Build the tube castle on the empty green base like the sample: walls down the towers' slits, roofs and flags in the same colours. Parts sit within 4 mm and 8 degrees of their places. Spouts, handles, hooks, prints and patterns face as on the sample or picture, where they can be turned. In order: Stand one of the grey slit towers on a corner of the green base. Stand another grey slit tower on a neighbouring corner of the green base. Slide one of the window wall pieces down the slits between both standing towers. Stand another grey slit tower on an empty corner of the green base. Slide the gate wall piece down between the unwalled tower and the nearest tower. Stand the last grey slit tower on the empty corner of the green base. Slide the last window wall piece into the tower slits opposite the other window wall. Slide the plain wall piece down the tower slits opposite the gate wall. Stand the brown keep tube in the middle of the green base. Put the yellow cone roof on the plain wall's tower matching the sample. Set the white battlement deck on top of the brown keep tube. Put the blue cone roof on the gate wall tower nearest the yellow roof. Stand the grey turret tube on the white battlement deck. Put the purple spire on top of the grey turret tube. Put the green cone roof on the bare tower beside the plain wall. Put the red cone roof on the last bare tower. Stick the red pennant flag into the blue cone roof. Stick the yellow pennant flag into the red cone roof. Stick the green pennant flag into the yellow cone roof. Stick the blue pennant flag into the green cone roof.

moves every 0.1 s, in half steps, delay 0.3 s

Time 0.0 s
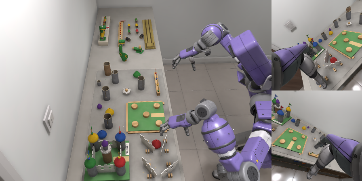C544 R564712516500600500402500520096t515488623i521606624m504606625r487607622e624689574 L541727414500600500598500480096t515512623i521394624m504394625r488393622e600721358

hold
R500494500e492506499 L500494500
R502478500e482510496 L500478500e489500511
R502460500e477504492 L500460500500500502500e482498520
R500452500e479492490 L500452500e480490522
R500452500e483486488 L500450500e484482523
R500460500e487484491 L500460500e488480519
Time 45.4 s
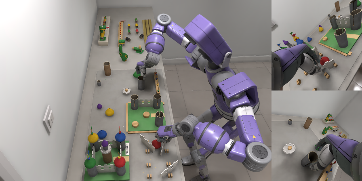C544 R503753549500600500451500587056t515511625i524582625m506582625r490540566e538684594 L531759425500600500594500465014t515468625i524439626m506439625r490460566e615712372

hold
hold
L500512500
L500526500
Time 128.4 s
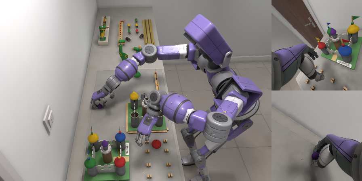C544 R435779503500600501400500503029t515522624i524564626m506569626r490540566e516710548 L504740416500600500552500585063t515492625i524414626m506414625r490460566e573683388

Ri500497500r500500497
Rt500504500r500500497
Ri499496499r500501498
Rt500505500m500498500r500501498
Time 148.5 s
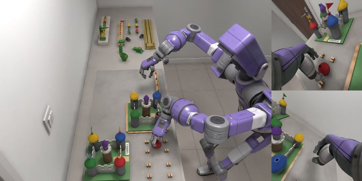C544 R514739533501600499400501501014t515532625i523561625m506561625r490540567e589698588 L523766432500600500552500585063t515492625i524414626m506414625r490460566e577696395

R533532602
R532532603e583540518
R531532601502500500500e575540513 Le500496502
R531532599e568538506
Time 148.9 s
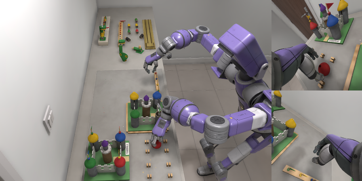C544 R521746554501600499400501500014t515532625i523561625m506561625r490540567e608706595 L523766432500600500552500585063t515492625i524414626m506414625r490460566e577696394

R529532595e562526504
R524540583500500500500 L500502500
R520542562
R513534537
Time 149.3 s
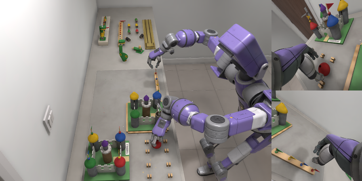C544 R527752575500600500400500500014t515532625i523561625m506561625r490540567e622713597 L523766432500600500552500585063t515492625i524414626m506414625r490460566e577696395

R506526519
R501518506
R500508502
hold
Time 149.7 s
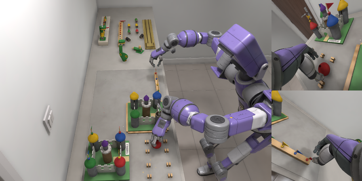C544 R530760584501600500400501500014t515532625i523561625m506561625r490540567e628715597 L523766432500600500552500585063t515492625i524414626m506414625r490460566e577696395

R500500500
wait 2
L500510500
L500520502
L500534502
L498544502
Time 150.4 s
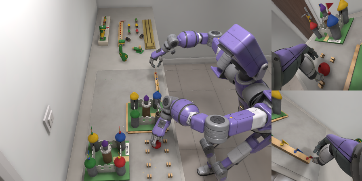C544 R530761584501600500400501500014t515532625i523561625m506561625r490540567e628715597 L523766432500600500552500585063t515492625i524414626m506414625r490460566e577696395

L500546500
L500542500t500498500i500503500m500503500e495516510
L500526500t500496500i500505500m500505500e497508506
L500512500m500505500
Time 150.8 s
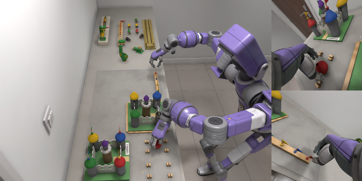C544 R530761584501600500400501500014t515532625i523561625m506561625r490540567e628715597 L522774432500600500552500585063t515492625i524414626m506414625r490460566e576701396

Lt500496500i500505500m500505500
Lt500496500i500505500m500505500
Lt500496500i500505500m500505500
Lt500501500i500501500m500502500
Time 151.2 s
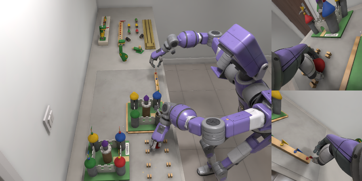C544 R530761584501600500400501500014t515532625i523561625m506561625r490540567e628715597 L522779432500600500552500585055t515489625i524419626m506419626r490460566e576703397

Lt500496499i499501499
Lt500490499i499503500m500503499r500499498
L500498500t500487498i499505499m500505498r500500497
L500486504t501489499r500500497
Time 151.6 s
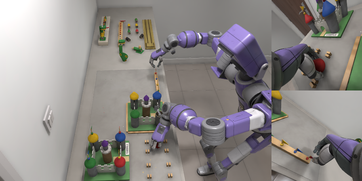C544 R530761584501600500400501500014t515532625i523561625m506561625r490540567e628715597 L522779432500600500552500585051t515489625i524422626m506423626r490460566e576703397

L501472512500502500500t501488499i500507499m500507499r500500497
L504450524500506500500m500507499r500500497
L506432539500508500500r500500497
L507420549500510500500e498454518
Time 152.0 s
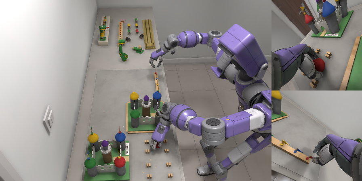C544 R530761584501600500400501500014t515532625i523561625m506561625r490540567e628715597 L522777433500600500552500585049t515486624i524422625m506423625r490460562e576701397

L509416557500512500500r500499497e498448526
L508416561500514500500e497452530
Re502508500 L510422569500516500500e494458538
L511438577500516500500r500499499e494468548
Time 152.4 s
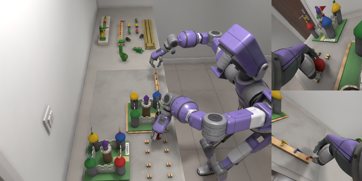C544 R530761584501600500400501500014t515532625i523561625m506561625r490540567e628715597 L524763441500600500558500582049t515486624i524423625m506423625r490460559e576692400

L514458584500518498500e491480553
L511480575500516498500e491490549
L507506555500512500500r499499499e492500539
L505518535500508500500e494510524
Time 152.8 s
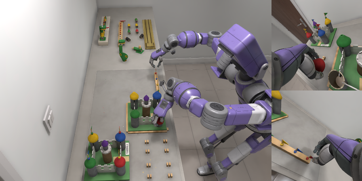C544 R530761584501600500400501500014t515532625i523561625m506561625r490540567e628716597 L526748456500600500566500575048t515487624i524423625m506423625r490458557e575686409

L504518520e495512516
L501512508e498510502
L500508502e500500502
Le500500500
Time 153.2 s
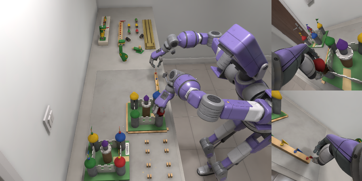C544 R530761584501600500400501500014t515532625i523561625m506561625r490540567e628716597 L528749466500600499572500569048t515487624i524423625m506423625r489457556e573687415

hold
hold
hold
L500500500502502500500
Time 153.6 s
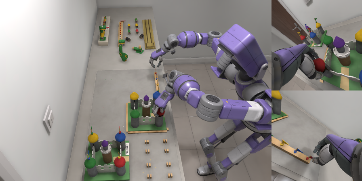C544 R530761584501600500400501500014t515532625i523561625m506561625r490540567e628716597 L528750467500600500572500569048t515487624i524423625m506423625r489457556e573687416

L498502500504502500500
L498510500506500499500
L498516500
L500520500
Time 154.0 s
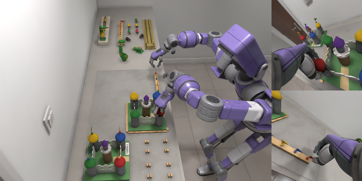C544 R530761584501600500400501500014t515532625i523561625m506561625r490540567e628716597 L528750467500600501573499569048t515487624i524423625m506423625r489457556e573687415

L500520500
L500516500
L500508500
hold
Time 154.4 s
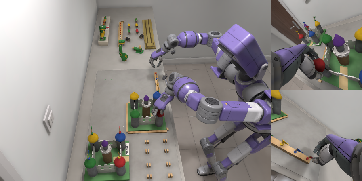C544 R530761584501600500400501500014t515532625i523561625m506561625r490540567e628716597 L528754467501600503572497569048t515487624i524423625m506423625r489457556e573690414

hold
L500500500
hold
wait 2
L500500500
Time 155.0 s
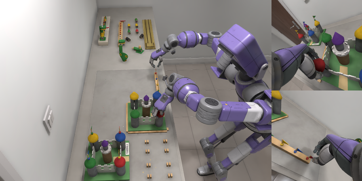C544 R530761584501600500400501500014t515532625i523561625m506561625r490540567e628716597 L528754467501600503572498569048t515487624i524423625m506423625r489457556e573690414

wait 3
R500510502 Lt501491499i499504500m500504499
R500522502500498500500 Lt500497500i500501500m500501500
R500534502 Lt500501500i500499500m500499500
R498534500t500504500i500498500m500497500 Lt500501500i500499500m500499500
R500526500t500506500i500496500m500495500 Lt500502500i500498500m500498500
R500514500t500506500i500495500m500495500 Lt500502500i500498500m500497500
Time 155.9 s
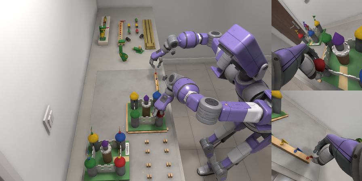C544 R530764584501600500400501499014t515532625i523561625m506561625r490540567e628715597 L528754467501600503572498569050t515487624i524422625m506423625r489457556e573690414

Rt500506500i500495500m500494500 Lt500506500i500493500m500493500r500501502
Rt500505500i500495500m500494500 Lt500504500r500501505
Rt500505500i500495500m500495500 Lt500502500m500496500r501501505
Rt500503499i500499500m500499499 Lm500498500r501501506
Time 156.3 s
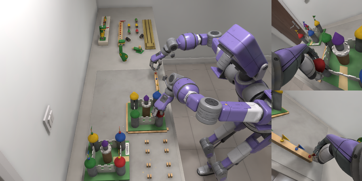C544 R530768584501600500400501499004t515538625i523557625m506556626r490540567e628715597 L528755467501600503572498569055t515490624i524420625m506420625r489457556e573690414

Rt500507497i500499499m500498498r500500498 Lt500499500i499499500r500501505
Rr500500497 Lr500501504
R500498500t500507498i499497499m499496499r500500497 L500498500
R500490500t500506499r500500497 L500492500
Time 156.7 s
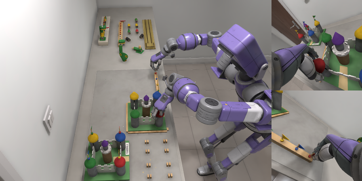C544 R530768584501600500400501499000t515540625i524554626m507553626r490540566e628715597 L528755467501600503572497569064t515493624i524414625m506414625r490459563e573690414

R500476500 L500482500
R500456496e500502500 L500462500
R499436490i500497499r500501499e498504500 L500444500
R498424478500500502500e490502499 L500432500
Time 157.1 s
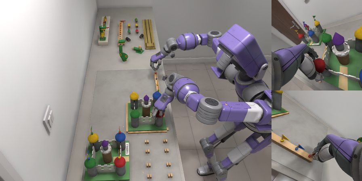C544 R530767584501600500400501499000t515541625i523554626m506553626r490540562e628715597 L527753467501600503572497569064t515492624i523414625m506414625r490460566e573689414

R498422462 L500428496500502500500
R498432438 L502440480500508500500
R498444415 L504456462500516500500
R497454399 L506474440500524500500
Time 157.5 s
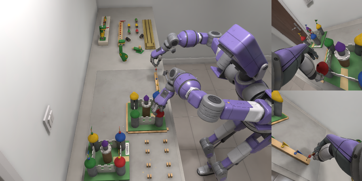C544 R530754581500600500400500499000t515541625i524554626m506553626r490541561e626715597 L528742467501600503573498569064t515492624i523414625m506414625r490460566e575682413

R496460393e446480497 L505488426500532500500
R496466389500498502500 L506498414498536500500e542500399
R494466389 L508500410498538500500e550504398
R496468391 L508500410500536502500e558510399
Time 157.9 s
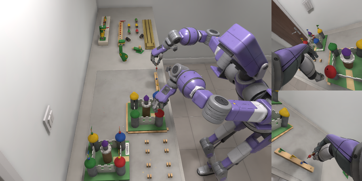C544 R529742564500600500400500499000t515541625i524554626m506553626r490541561e618711597 L528734458501600502581498559064t515492624i523414625m506414625r490460566e579680399

R496468391 L508504410500538500500e563516404
R496468391 L508506410498538500500
R494466389500500502500 L509504408498538500500
R496468389 L508504410500538502500
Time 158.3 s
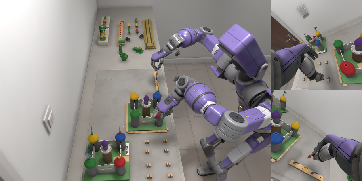C544 R528736541499600500400499499000t515541625i524554626m506553626r490541561e603704594 L530734440501600501593499535064t515492624i523414625m506414625r490460566e591681379

R498472397 L508504414500536502500
R496486411e434458452 L507514428500530500500
R496502433e452470459 L503524444500522500500
R498512462 L503526468500514500500
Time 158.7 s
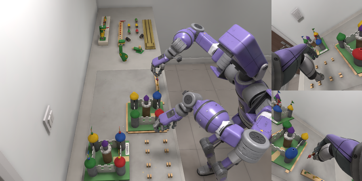C544 R527729518498600500400498499000t515541625i524554626m506553626r490541561e585693584 L531734421500600500600500509064t515492624i523414625m506414625r490460566e606688362

R500514480498498502500 L501522484498508500500
R501512492500500502500 L500514496
L500506500500500500500
R500502500500500500500 L500502500
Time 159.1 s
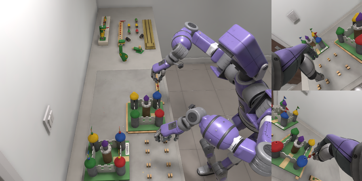C544 R527729506498600500400498499000t515541625i524554626m506553626r490541561e577690578 L532739411500600500600500494064t515492624i523414625m506414625r490460566e612692358

hold
R500500502
hold
hold
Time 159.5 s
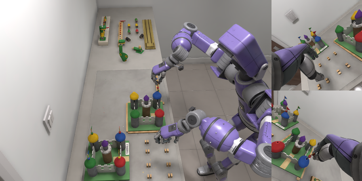C544 R527730505497600500400497499000t515541625i524554626m506553626r490541561e577690578 L532740411500600500600500493064t515492624i523414625m506414625r490460566e612693357

R502502498502498500500
R502504498504496502500
R502508500504496502500
R500512502
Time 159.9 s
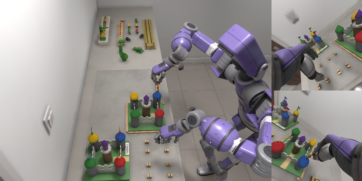C544 R527730506497600500400497498000t515541625i524554626m506553626r490541561e577690578 L532740411500600500600500494064t515492624i523414625m506414625r490460566e612693357

R498516502
R496518502
R498522500500498500500
R502524500
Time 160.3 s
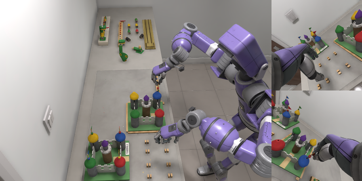C544 R527732506496600502400496496000t515541625i524554626m506553626r490541561e577691578 L532740411500600500600500494064t515492624i523414625m506414625r490460566e612692357

R502520500
R500512500
hold
hold
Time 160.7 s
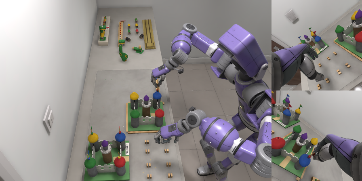C544 R527737506496600502400496495000t515541625i524554626m506553626r490541561e577693579 L532740411500600500600500494064t515492624i523414625m506414625r490460566e612692357

hold
R500504500t501504499i500498500m500497499
Rt500501500i500499500m500499500
Rt500499500i500501500m500501500
Rt500499500m500502500
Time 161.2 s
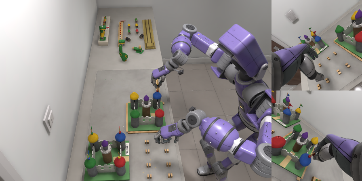C544 R527737506495600502400496495000t515541625i524554626m506553626r490541561e577693579 L532740411500600500600500494064t515492624i523414625m506414625r490460566e612692357

Rt500499500i500503500m500502500
Rt500498500i500503500m500503500
Rt500494500i500506500m500506500r500500501
Rt500493499i500506499m500507499r500499503
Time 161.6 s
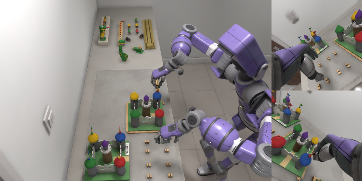C544 R527738506496600502400496495001t515539625i524555626m506555626r490541561e577693579 L532740411500600500600500494064t515492624i523414625m506414625r490460566e612693357

Rt500495499i500503500m500504499r500499504
hold
Rr500500502
R500498500
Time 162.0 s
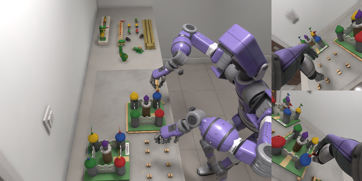C544 R527738506496600502400496495014t515533625i524561625m506561625r490540564e577693579 L532740411500600500600500494064t515492624i523414625m506414625r490460566e612692357

hold
R500498500
R500496500
R500488500
R500478500
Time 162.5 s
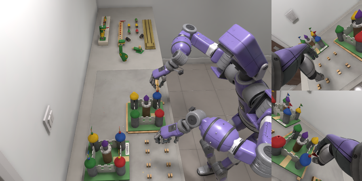C544 R527738506496600502400496495014t515532624i524561626m506561625r490540566e577693579 L532740411500600500600500494064t515492624i523414625m506414625r490460566e612692357

R502464502
R501454506
R502466522
R502488540
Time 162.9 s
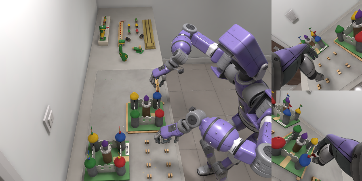C544 R527735506496600502400496496014t515532624i524561626m506561625r490540566e577692579 L532740411500600500600500494064t515492624i523414625m506414625r490460566e612692357

R504516563500500498500
R507536577
R508550585498500498500
R508554587498500498500
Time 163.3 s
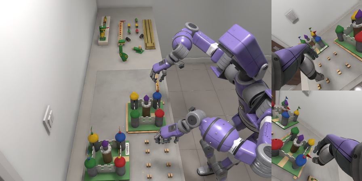C544 R527729512496600502400496495014t515532624i524561626m506561625r490540566e583693584 L532740411500600500600500494064t515492624i523414625m506414625r490460566e612692357

R507558591498500498500
R507558591500500498500
R507558591500500496500e580536522
R508558587e573534517 Le500494500
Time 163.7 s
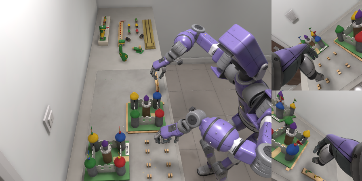C544 R529739529497600501400497495014t515532624i524561626m506561625r490540566e600703593 L532740411500600500600500494064t515492624i523414625m506414625r490460566e612693357

R505558571498500498500e557528509
R505554553
R503546532
R500530516
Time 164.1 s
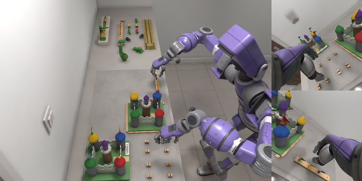C544 R531751547500600500400500495014t515532624i524561626m506561625r490540566e615710597 L532740411500600500600500494064t515492624i523414625m506414625r490460566e612692357

R499516506
R500508502
hold
hold
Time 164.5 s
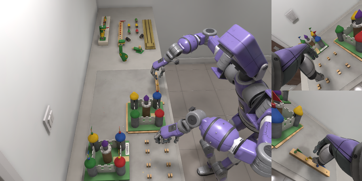C544 R531760553500600500400500495014t515532624i524561626m506561625r490540566e618711597 L532740411500600500600500494064t515492624i523414625m506414625r490460566e612692357

hold
R500510500500496500500
R500522498500494500500
R500532500500494500500
R498534500t500503500i500496500m500497500
